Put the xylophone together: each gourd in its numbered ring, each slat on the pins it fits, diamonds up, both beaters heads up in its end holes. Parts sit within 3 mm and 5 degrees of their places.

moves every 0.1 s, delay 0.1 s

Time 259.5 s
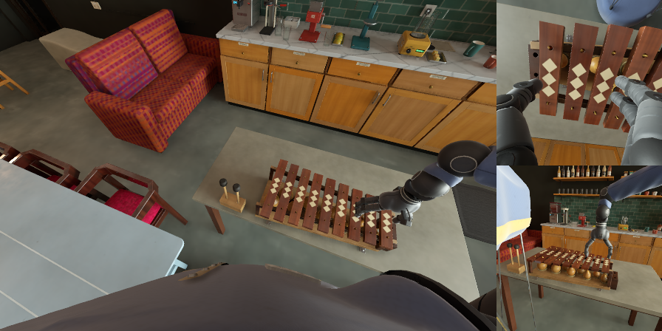C555 R626681319501600503403500523116t500428677i515567679m485565678e701559250

R440492512502488500500t500507500i500490500m500489500
R444492511502489500500t500508500i500489500m500489500
R444492511502489501500t500509500i500489500m500488500
R444492511501490501500t500509500i500489500m500488500e483511556
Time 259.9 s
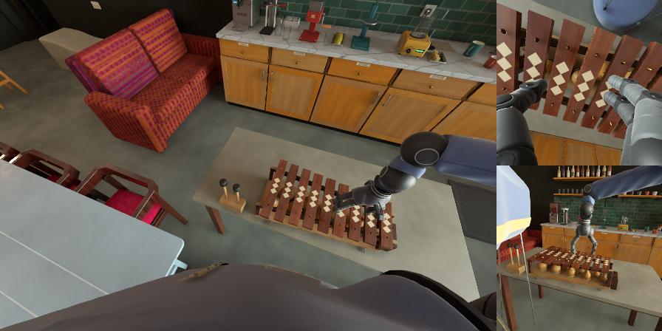C555 R605678324500600506400500509097t500436677i515556679m485554678e698564269

R444492510501490501500t500509500i500489500m500488500e478511558
R444492512502489501500t500509500i500488500m500488500e474509558
R444493511502489501500t500509500i500488500m500495500e469503560
R445492511502490501500t500510499i500495499m500495499e466487563
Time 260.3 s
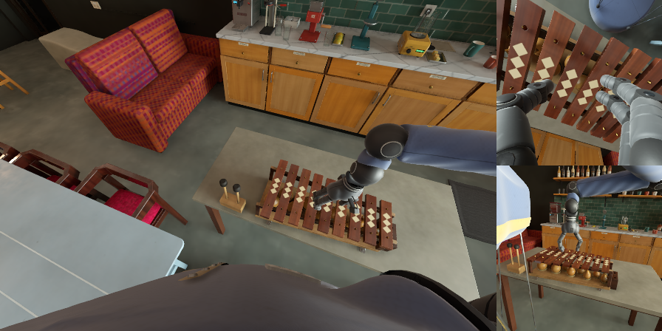C555 R583676328498600508400498493072t500447677i515543679m485539678e688569295

R446491511502490501500t500511499i500494499m500496499e461481563
R446491511502490500500t500512500i500496500m500496500e459489559
R445492510502489501500t500501500i500498500m500499500e457497551
R445491510502489501500t500507499i500492499m500493499e453485551
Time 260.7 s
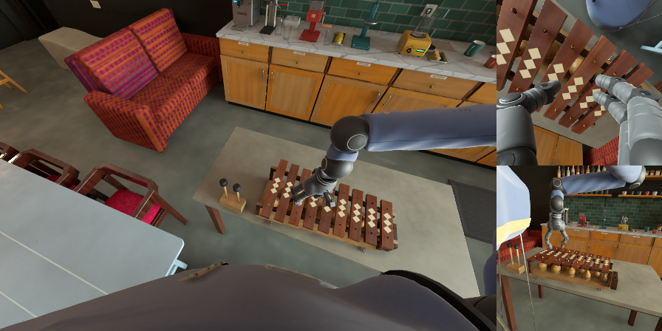C555 R558672334496599511403498477053t500460677i515536678m485535678e665564329

R447493510502490501500t500501500i500499500m500500501e452482547
R446492511502490501500t500509498i500495499m500496499e451482543
R447492510501490501500t500501501i500502501m500502501e451479538
R446491510502490501500t500502500e448474537
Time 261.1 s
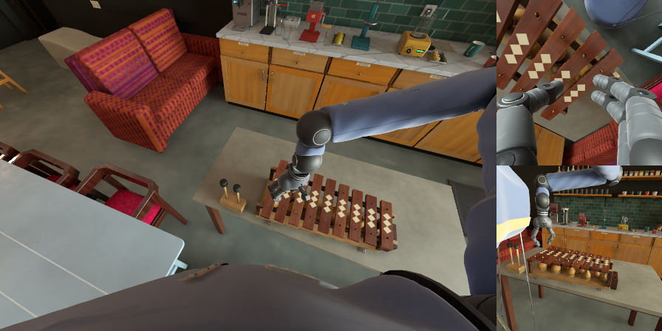C555 R539670338494599512407499464045t500464676i515532677m485532678e648558346

R446491510502489501500t500499501e446470533
R445491511502489501500m500501500e448479528
R445492511502489501500e453489522
R446492510502489501500
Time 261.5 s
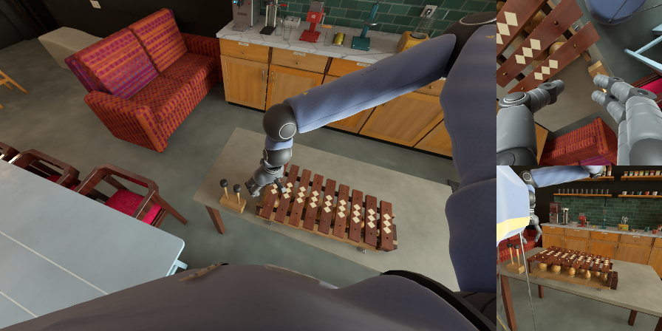C555 R517668343492599514413499451048t500464677i515534678m485534678e623547361

R447492510502490501500
R455496509502491501500
R467504506501493501500
R481510503
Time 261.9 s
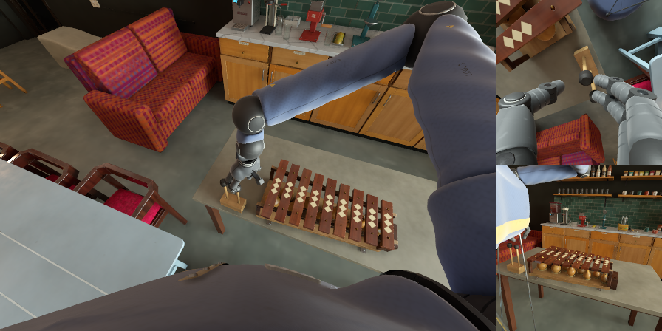C555 R498665347489598515421500439048t500464677i515534678m485534678e604544369

R491513501e496511502
R496511499e500510501
Re503506500
hold
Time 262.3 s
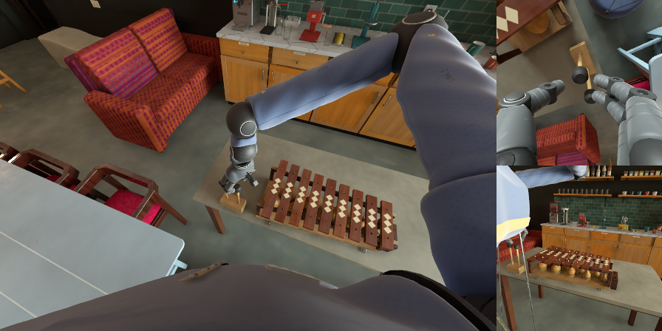C555 R494670348488598514422500437048t500464677i515534678m485534678e599549370

hold
R500504499501500500500
R501511499
R501518499
